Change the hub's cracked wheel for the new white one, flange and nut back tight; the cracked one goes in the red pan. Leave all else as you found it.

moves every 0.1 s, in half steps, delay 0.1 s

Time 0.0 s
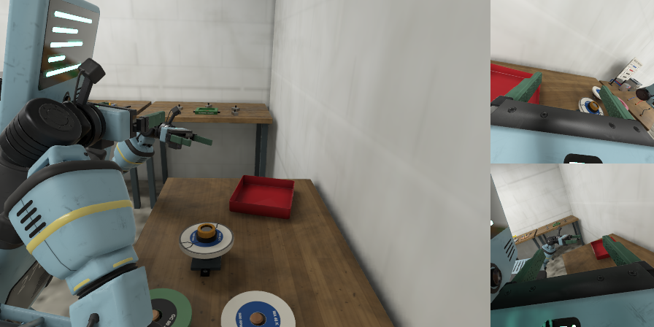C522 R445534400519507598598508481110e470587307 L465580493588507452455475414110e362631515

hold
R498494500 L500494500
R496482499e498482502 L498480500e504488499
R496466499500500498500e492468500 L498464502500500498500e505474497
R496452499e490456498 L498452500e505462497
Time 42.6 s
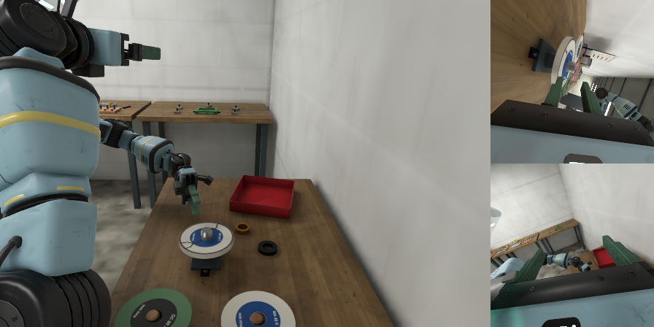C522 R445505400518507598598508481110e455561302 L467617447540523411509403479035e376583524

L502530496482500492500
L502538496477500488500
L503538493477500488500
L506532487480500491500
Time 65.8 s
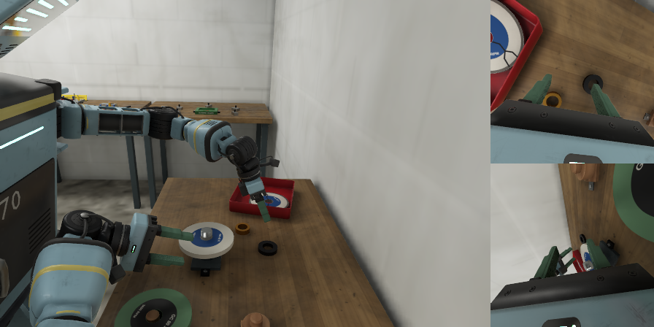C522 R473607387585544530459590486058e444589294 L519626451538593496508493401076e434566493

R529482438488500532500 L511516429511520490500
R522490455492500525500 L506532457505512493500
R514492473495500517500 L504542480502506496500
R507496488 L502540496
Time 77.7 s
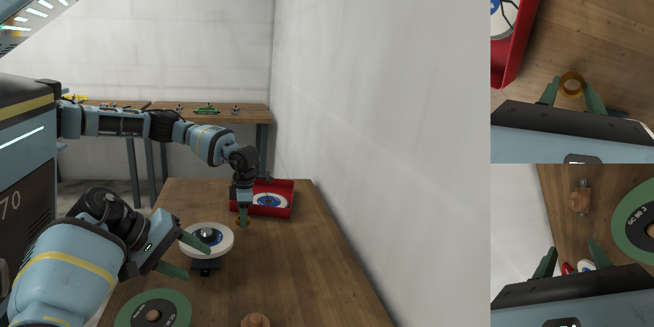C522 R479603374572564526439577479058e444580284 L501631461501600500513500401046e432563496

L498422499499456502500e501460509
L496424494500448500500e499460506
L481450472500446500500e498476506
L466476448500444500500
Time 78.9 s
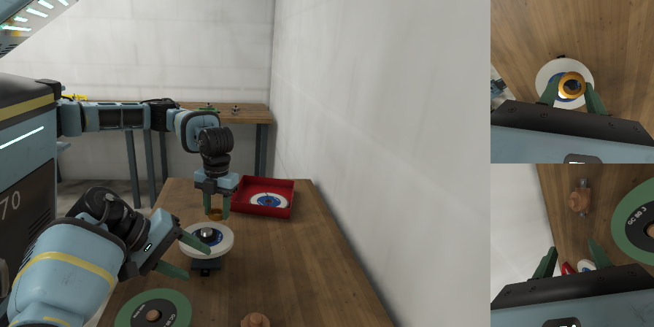C522 R479603374572564526439577479058e444580284 L481614431501600500595500470046e435558493

L478506471499474502500
L489510484500486500500
L496508494
hold
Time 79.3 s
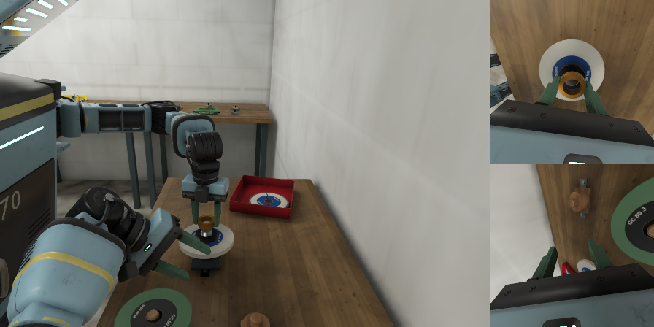C522 R479603374572564526439577479058e444580284 L477616426501600500599499486046e436559492

hold
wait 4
L500508500
L500516500497500501500
L500518500
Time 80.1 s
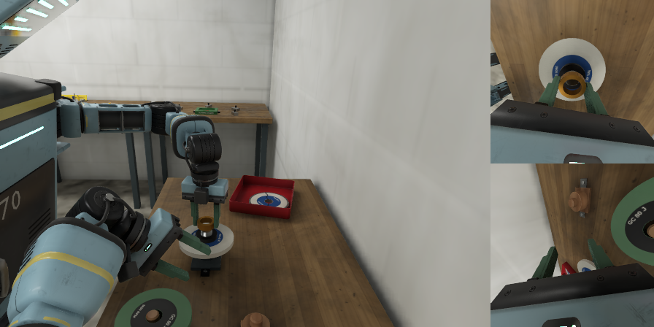C522 R479603374572564526439577479058e444580284 L477617426501600500599499486046e436561492

L502514501
L502512501
L500510500
L498508499
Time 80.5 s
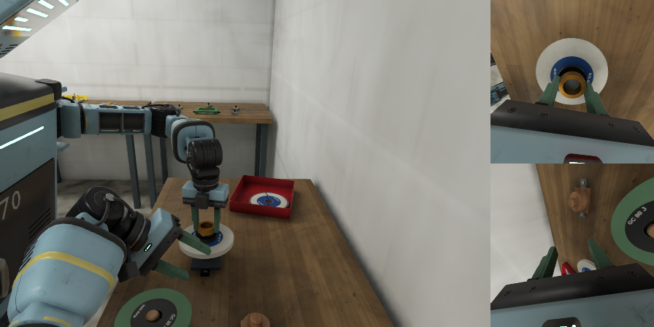C522 R479603374572564526439577479058e444580284 L477620426500600499599500486046e435562492

hold
hold
L500504500500530500500
L500504500500566500500e502490501
L500504500500594500500
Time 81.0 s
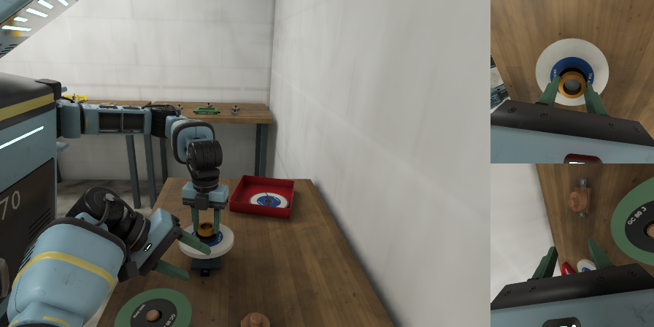C522 R479603374572564526439577479058e444580284 L477620426500600500596500471046e436561492

L500504500501610498500
L500504500501618498500
L500504500500620500500
L500504500500622500500
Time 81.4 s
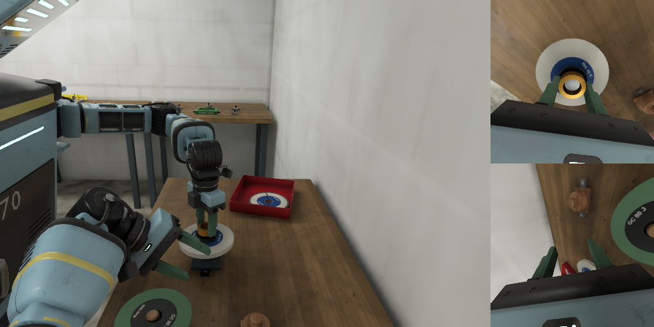C522 R479603374572564526439577479058e444580284 L477620426500600500546500411046e436560492

L500504500498622499500e500492500
L500504500498620499500
L500504500498620499500
L500504500498620499500
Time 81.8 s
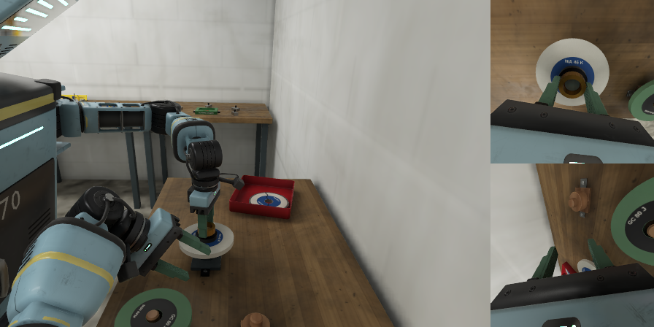C522 R479603374572564526439577479058e444580284 L477620426500600500461500408046e436558492

L500504500498620499500
L500504500500620500500
L500504500500622500500e502492501
L500504500500622500500
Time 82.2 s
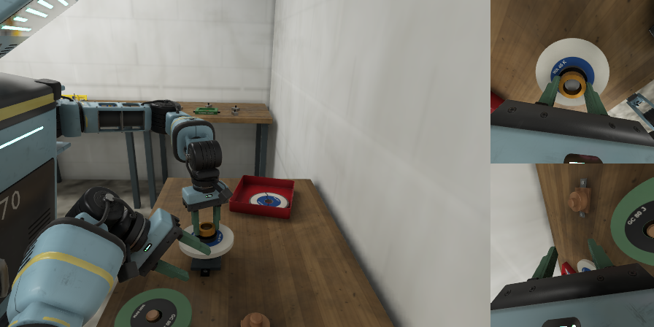C522 R479603374572564526439577479058e444580284 L477620426501600500404501472046e436558492

L500504500500620500500
L500504500500620500500
L500502500500622500500
L500502500500620500500e501492498
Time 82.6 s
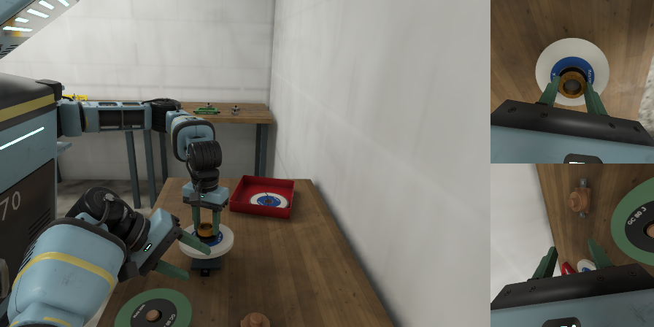C522 R479603374572564526439577479058e444580284 L477621426501600500417501556046e436557492

L500502500500620500500
L500502500500620500500
L500502500500616500500
L500502500500602500500
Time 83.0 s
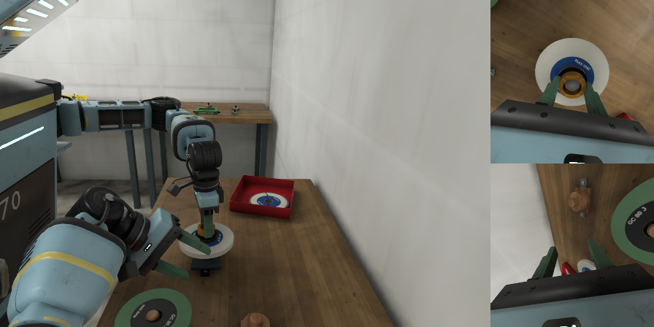C522 R479603374572564526439577479058e444580284 L477621426501600500491500600046e436556492

L500502500500582500500
L500502500500548500500
hold
hold
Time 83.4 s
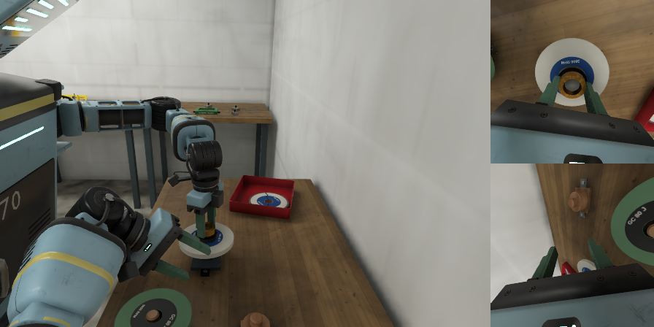C522 R479603374572564526439577479058e444580284 L477621426500600500539500592046e436556492

hold
L500504500500500500510
hold
hold
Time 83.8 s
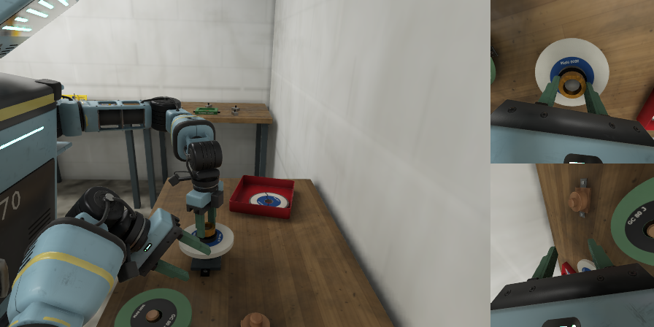C522 R479603374572564526439577479058e444580284 L477621426500600500540500592056e436556491

hold
L500498500500482500500
L500498500500452500500e500494500
L502500501500422500500
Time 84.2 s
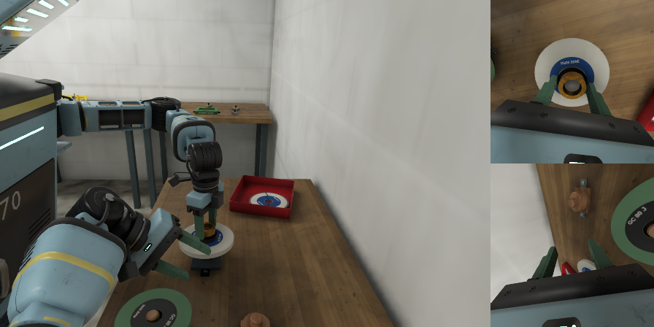C522 R479603374572564526439577479058e444580284 L477621426500600500530500595056e436556491

L502500501500398500500
L500500500500386500500
L500500500500382500500
L499500502500380500500
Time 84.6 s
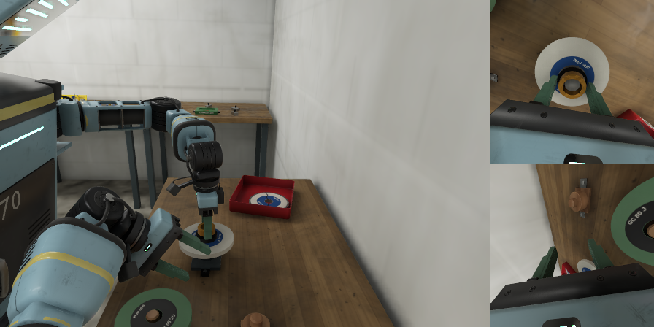C522 R479603374572564526439577479058e444580284 L477621426501600500457500590056e436557491

L499502502500380500500e499500502
L500500500500380500500
L501500498500380500500
L500500500500382500500
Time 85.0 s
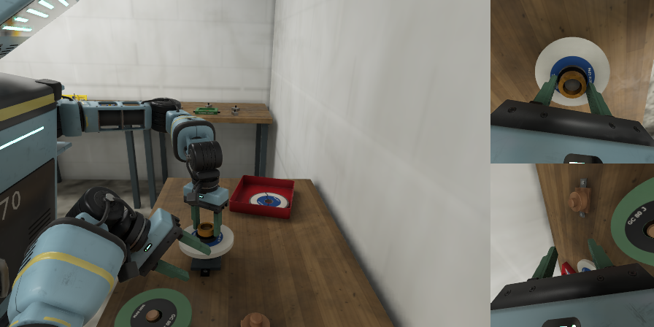C522 R479603374572564526439577479058e444580284 L477621426500600500403500524056e436557492

L500500500500382500500
L500500500500380500500e499500502
L500500500500380500500
L500500500500382500500
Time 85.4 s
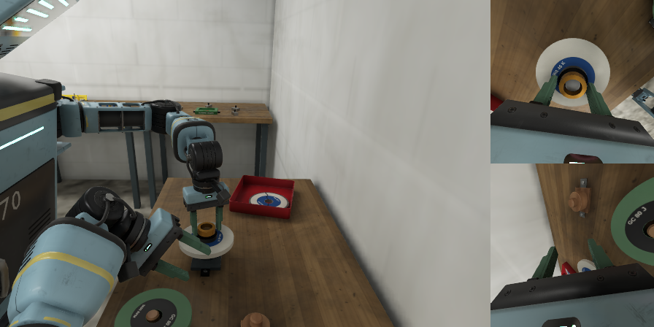C522 R479603374572564526439577479058e444580284 L477621426500600500420500440056e436558492

L500500500500382500500
L500500500500380500500
L500500500500380500500
L500500500500382500500e500500500
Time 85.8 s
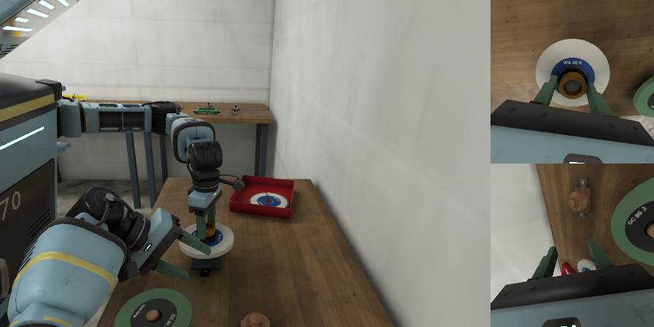C522 R479603374572564526439577479058e444580284 L477621426500600500495500400056e436560492

L500500500500382500500
L500498500500380500500
L500500500500380500500
L500500500500390500500
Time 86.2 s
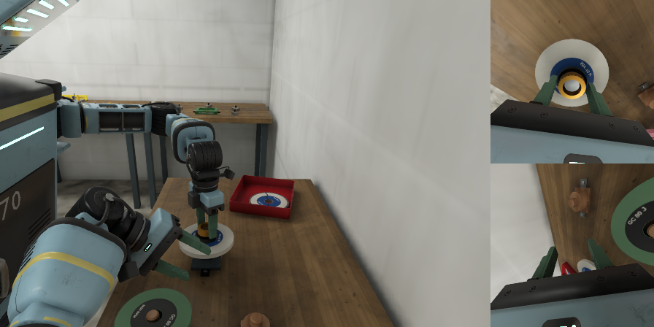C522 R479603374572564526439577479058e444580284 L477621426501600500574499433056e436561492

L500500500500408500500
L500500500500436500479
L500500500500470500500
hold
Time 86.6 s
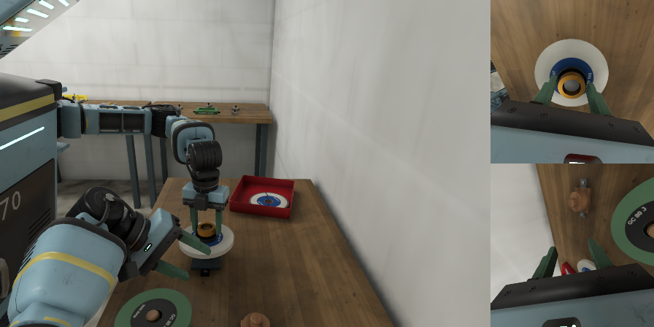C522 R479603374572564526439577479058e444580284 L477621426501600500599499485047e436562492

hold
L500500500500516500500
L500500500500548500500e500490500
L500500500500580500500
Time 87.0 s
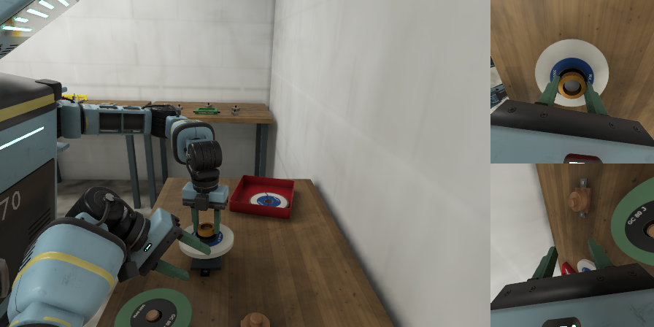C522 R479603374572564526439577479058e444580284 L477621426501600500597499477046e436561492

L500500500500602500500
L500500500500614500500
L500500500500618500500
L500500500500618500500
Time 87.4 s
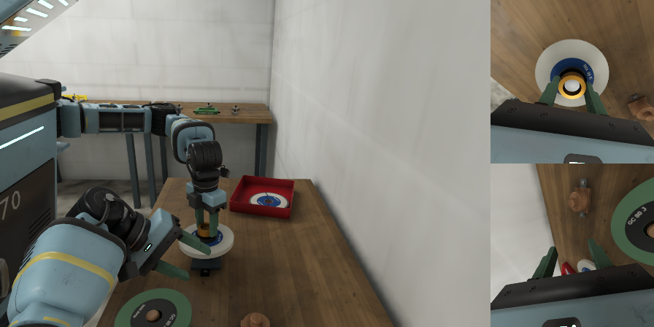C522 R479603374572564526439577479058e444580284 L477621426501600500555499416046e436560492

L500500500500620500500e502490501
L500500500500620500500
L499500502500618500500
L499500502500618500500
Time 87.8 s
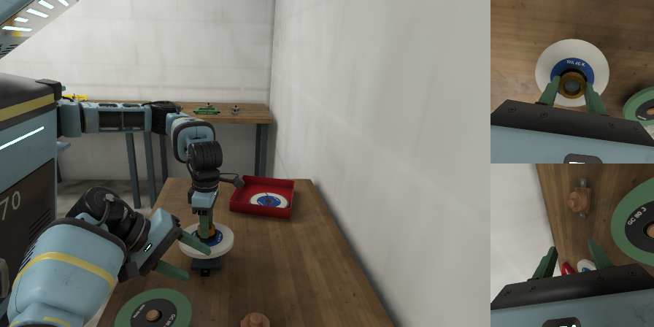C522 R479603374572564526439577479058e444580284 L477621426500600500470500405046e436559492

L499500502500620500500
L499500502500620500500e500490500
L499500502500620500500
L501500503500620500500
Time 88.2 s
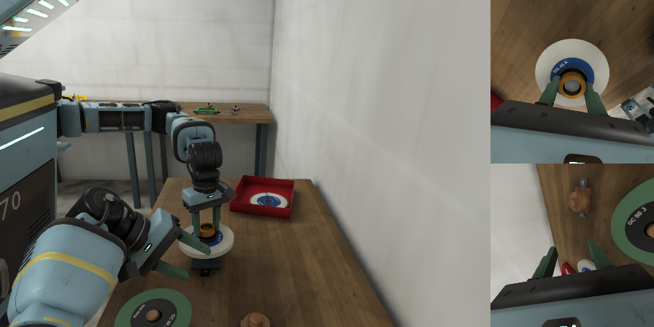C522 R479603374572564526439577479058e444580284 L477621426500600500407500462046e436557491

L501500503500618500500
L501500503500618500500
L501500503500618500500
L501500503500620500500e499490502
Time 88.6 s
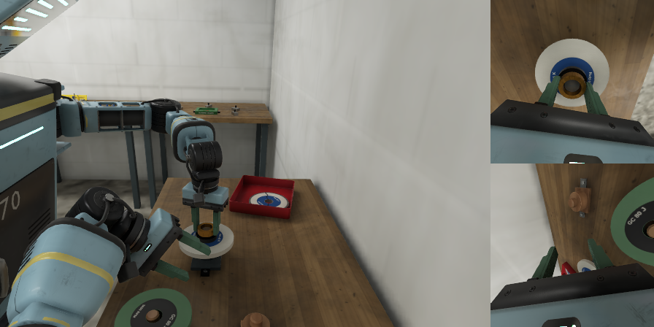C522 R479603374572564526439577479058e444580284 L477621426500600500412500547046e436557491

L503500503500620500500
L503500503500618500500
L504500502500618500500
L504500502500610500500
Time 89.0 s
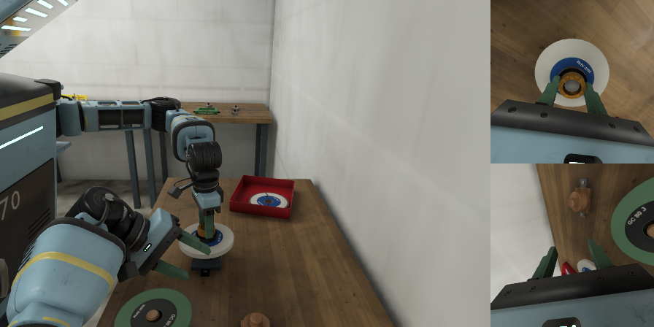C522 R479603374572564526439577479058e444580284 L477621426500600500480500598046e436556491

L504500502498594499500
L504500502500564500500
L502500501500530500500
hold
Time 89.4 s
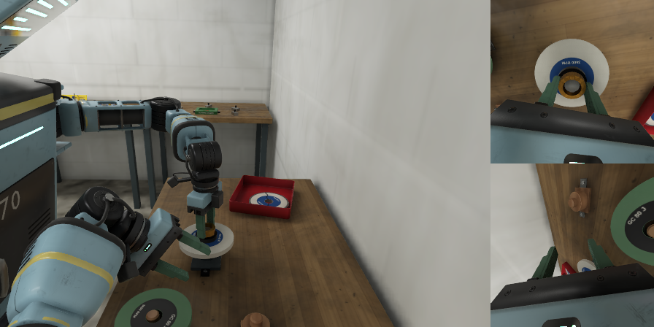C522 R479603374572564526439577479058e444580284 L477621426500600500538500593046e436556491

hold
L502500501500500500510
hold
hold
